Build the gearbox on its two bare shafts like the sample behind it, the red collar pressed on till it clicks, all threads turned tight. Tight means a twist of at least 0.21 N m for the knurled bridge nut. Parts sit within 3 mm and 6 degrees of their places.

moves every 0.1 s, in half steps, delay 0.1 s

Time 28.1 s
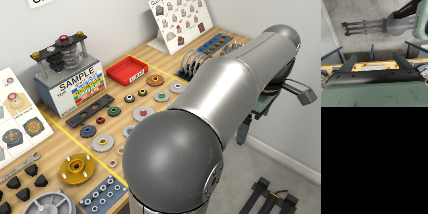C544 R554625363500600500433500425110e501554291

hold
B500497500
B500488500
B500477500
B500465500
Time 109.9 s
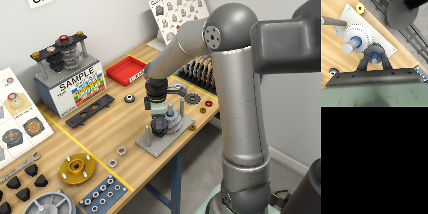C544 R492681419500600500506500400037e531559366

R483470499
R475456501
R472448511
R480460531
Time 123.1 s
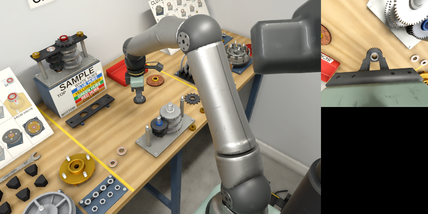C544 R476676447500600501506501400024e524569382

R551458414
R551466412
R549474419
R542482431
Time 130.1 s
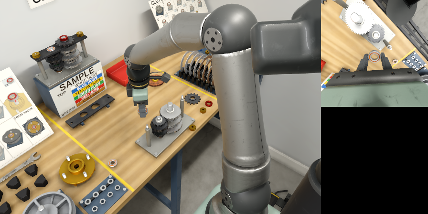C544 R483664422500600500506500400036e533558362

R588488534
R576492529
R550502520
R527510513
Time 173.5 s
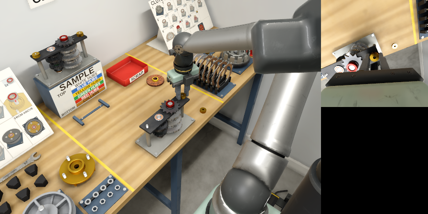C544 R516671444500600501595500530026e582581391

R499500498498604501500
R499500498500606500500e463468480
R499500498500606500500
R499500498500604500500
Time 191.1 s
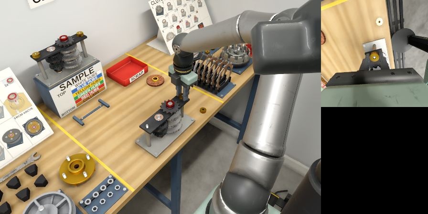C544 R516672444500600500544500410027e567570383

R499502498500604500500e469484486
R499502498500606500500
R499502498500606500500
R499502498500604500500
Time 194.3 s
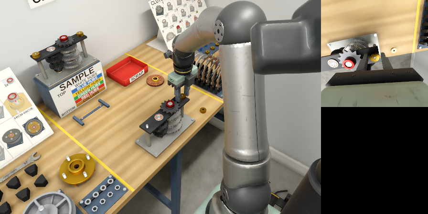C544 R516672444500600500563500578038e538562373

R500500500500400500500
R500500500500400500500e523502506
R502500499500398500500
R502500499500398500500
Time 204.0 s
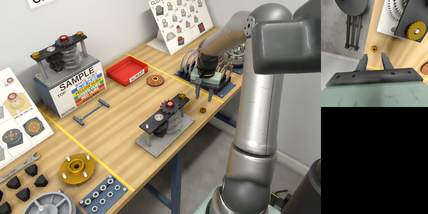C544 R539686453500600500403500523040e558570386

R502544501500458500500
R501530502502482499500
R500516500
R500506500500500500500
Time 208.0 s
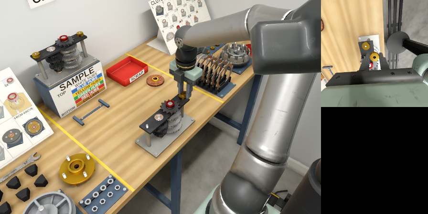C544 R515660433500600500584500446026e573565373

R454486464500404500500
R451490462500404500500
R451490461498402501500
R448492459498402501500
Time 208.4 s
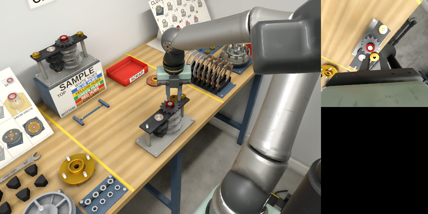C544 R504657425500600500598500518026e577570378

R445494456500404500500
R442494453500404500500
R439496451498406501500
R440500453498414501500
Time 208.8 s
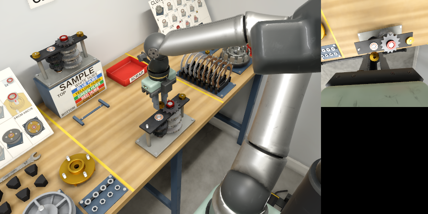C544 R492656414500600500559500580026e576577389

R446504458500428500500e480552566
R462510470500460500500e485546555
R481514485500488500500
R493508492
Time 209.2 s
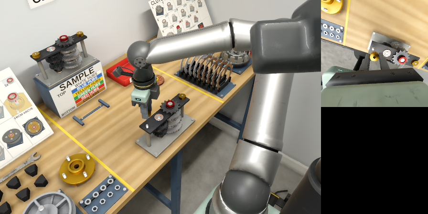C544 R483658407500600500529500596026e572584399

hold
hold
hold
hold
R498514501
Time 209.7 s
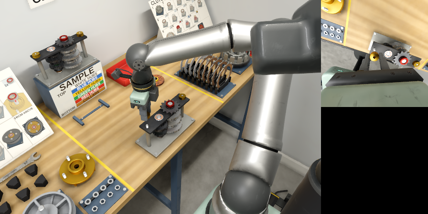C544 R483658407500600500529499596026e571584399

R500530500
R500540500
R500540500
R500532500
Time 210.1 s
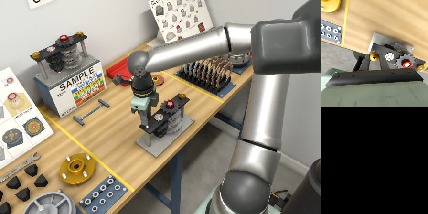C544 R483666407501600500529500596026e570586401

R500524500
R500518500
R500514500
R500508500
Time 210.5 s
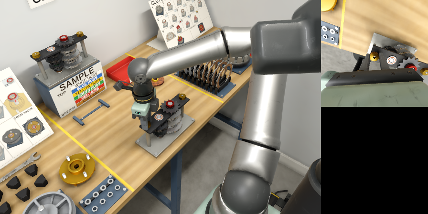C544 R483671407500600500529500596026e569587402

hold
hold
R500502500500544500500
R500504500500590500500
R500504500500604500500
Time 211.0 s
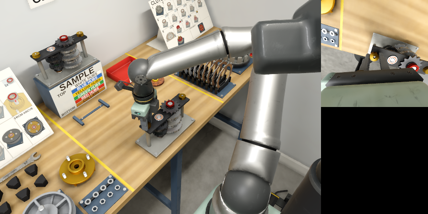C544 R483671407500600500551500586026e568582399

R500504500500604500500
R500504500500606500500e475456457
R500504500500606500500
R500504500500604500500
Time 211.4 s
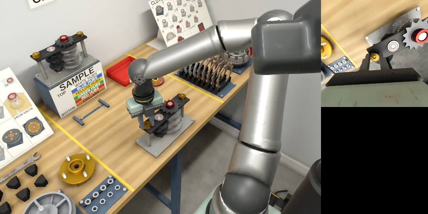C544 R483671407500600500597500523026e562572389

R500504500500606500500
R500504500500606500500
R500504500502604499500
R500504500502606499500
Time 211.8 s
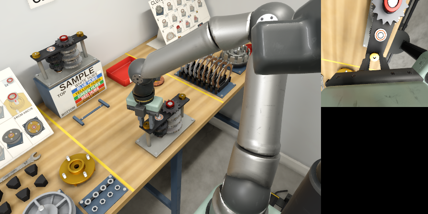C544 R483671407500600500584500446026e553564378

R498504501500606500500e466480464
R498504501500604500500
R498504501502606499500
R498504501502606499500e474488475
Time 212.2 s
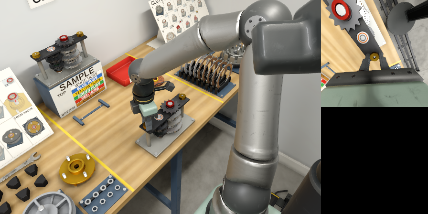C544 R483671407500600500519500402026e546560369

R498504501500604500500
R498504501500606500500
R498504501502606499500
R498504501500604500500
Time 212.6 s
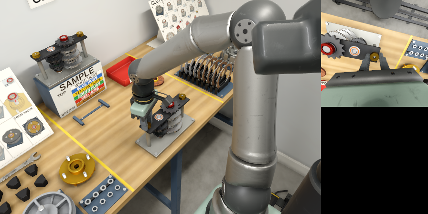C544 R483671407500600500442500419026e541558365

R498504501500604500500
R498504501502606499500e489498491
R498504501502606499500
R498504501500606500500
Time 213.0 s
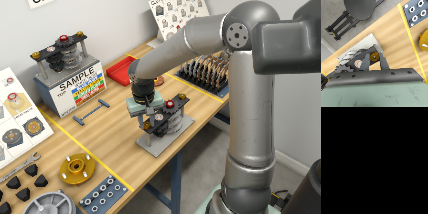C544 R483671407500600500401500486026e538557362

R500504500500604500500
R500504500500604500500
R500504500500606500500
R500504500500606500500
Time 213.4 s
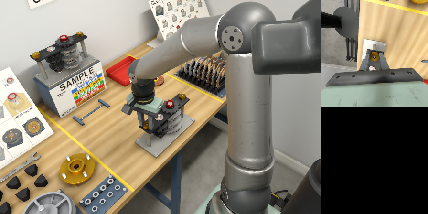C544 R483671407500600500421500562026e536557359

R500504500500606500500
R500504500500604500500
R500504500500604500500e496500499
R500504500500606500500
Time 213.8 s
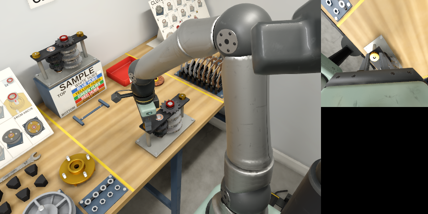C544 R483671407500600500490500600026e534556358

R500504500500598500500
R500504500500560500500
R500504500500522500500
hold
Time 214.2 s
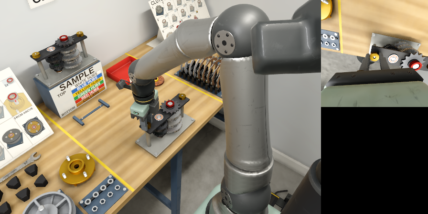C544 R483671407500600500546500589026e533556357

hold
R500504500500500500512
hold
hold
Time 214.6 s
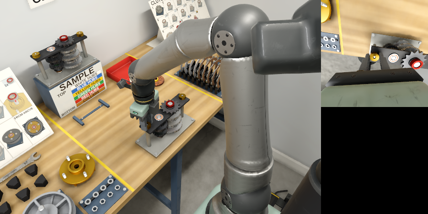C544 R483671407500600500547500588038e533556357

hold
R500500500500492500500
R500500500500456500500
R500500500500418500500
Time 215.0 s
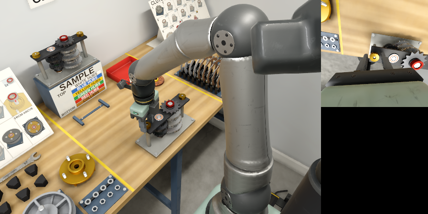C544 R483671407500600500540500592038e533556357

R500500500500402500500
R500500500500398500500
R500500500500398500500e512502511
R500500500500398500500
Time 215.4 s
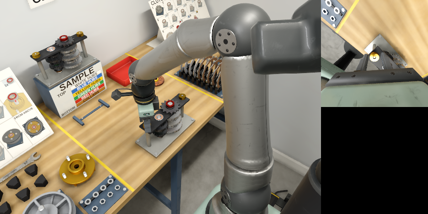C544 R483671407500600500466500594038e535557359

R501500502500398500500
R498500499500400500500
R500500500500400500500
R502500499500398500500e512502513
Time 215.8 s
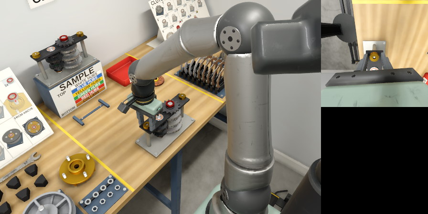C544 R482671407500600500410500543038e537557360

R500500500500398500500
R500500500500400500500
R500500500500400500500
R500500500500398500500e515506516
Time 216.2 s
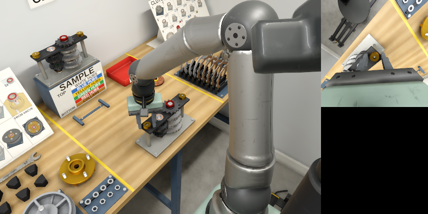C544 R483671407500600500406500467038e539557363

R500500500500398500500
R500500500500400500500
R500500500500400500500e519508521
R500502500500398500500
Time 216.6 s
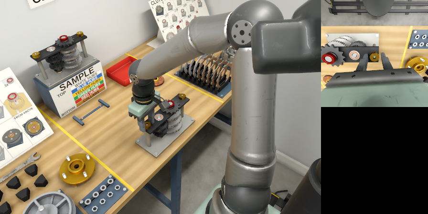C544 R483671407500600500456500410038e543559367

R500502500500398500500
R500500500502400499500e525512528
R501500502500400500500
R500500500500400500500
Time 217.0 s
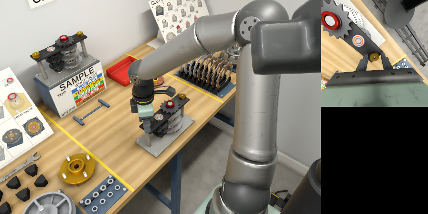C544 R483671407500600500533500406038e549561373

R499500498500398500500
R499500498500398500500
R501500502500400500500e537530545
R501500502500400500500
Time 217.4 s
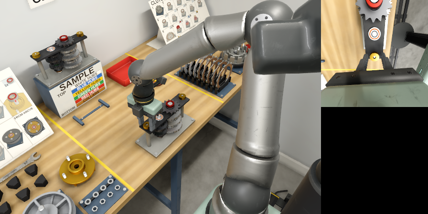C544 R483671407500600500590500457038e556567382

R500500500500400500500
R500500500500400500500
R500502500500400500500
R500502500500398500500
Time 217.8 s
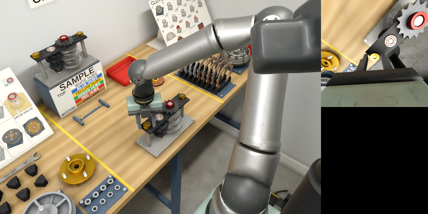C544 R483671407500600500595500532038e564575392

R500500500500398500500e529552548
R500500500500404500500
R500500500500422500500
R499500498500442500500
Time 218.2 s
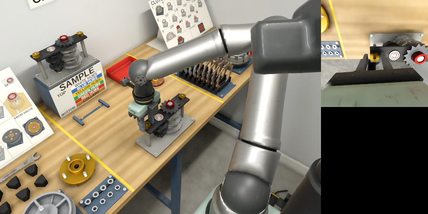C544 R483671407500600500547500588038e569585401

R500500500500470500500
R500500500500492500500
hold
R500500500500500500478
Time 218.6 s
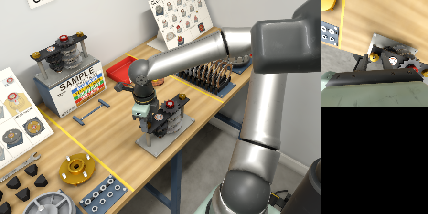C544 R483671407500600500529500596038e569587402

hold
hold
hold
R500500500500508500500
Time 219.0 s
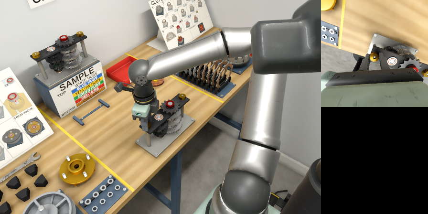C544 R483671407500600500529500596027e569587402

R500502500500546500500
R500502500500584500500
R500502500500602500500
R500502500500604500500
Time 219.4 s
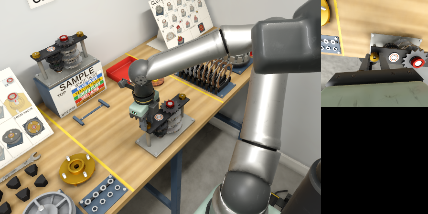C544 R483671407500600500567500574027e566579396

R500502500500604500500e473458458
R500502500500604500500
R499502498500604500500
R499502498500604500500
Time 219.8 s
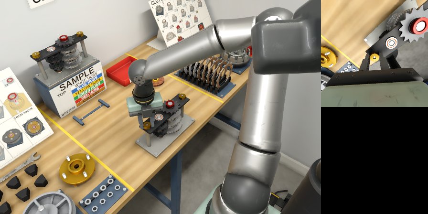C544 R483671407500600500600500503027e559570386

R499502498500604500500
R499502498500604500500
R499502498500604500500
R498502499500604500500e469480466
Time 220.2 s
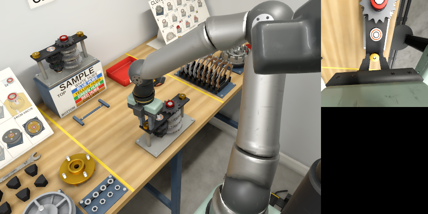C544 R483671407500600500571500430027e551562375

R498502499500604500500
R498502501500604500500
R498502501500604500500
R498502501500606500500
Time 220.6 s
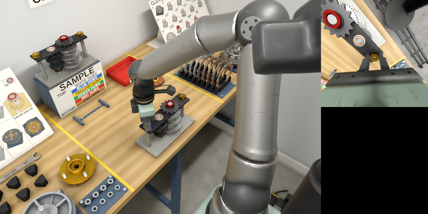C544 R483671407500600500499500400027e544559368

R498502501500604500500e482494482
R498502501502604499500
R498502501500604500500
R498502501500604500500
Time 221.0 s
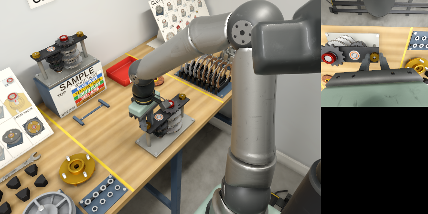C544 R483671407500600500426500432027e540558364

R499502502502604499500
R499502502500604500500e489498493
R499502502500604500500
R499502502502604499500
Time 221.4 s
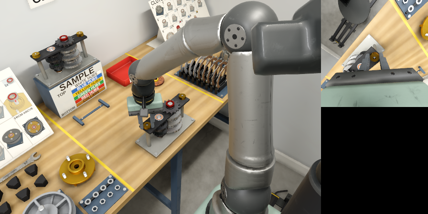C544 R483671407500600500400500506027e537557361

R499502502502604499500
R501502502500604500500
R501502502500604500500
R501502502500604500500e495500497
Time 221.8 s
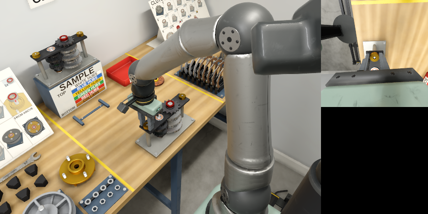C544 R483671407500600500436500576027e535557359

R501502502500604500500
R501502502500604500500
R500502500499604498500
R500502500499598498500
